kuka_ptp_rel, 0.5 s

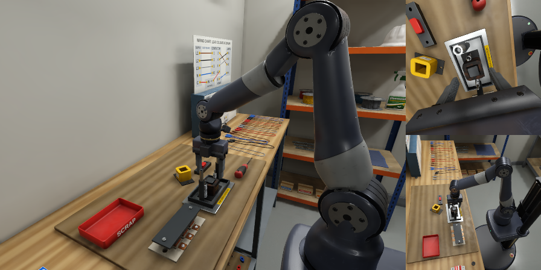R joints 17 25 96 0 59 -104, 444 -118 105, 0 0 -100, -100 4 0, 72. Torso joints 480. Base. Camera 194 477 489, 39 -85 -36, -91 -42 -1

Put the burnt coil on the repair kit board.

PTP_REL {A1 0.02, A2 5.15, A3 2.79, A4 -0.02, A5 -7.94, A6 0.02}
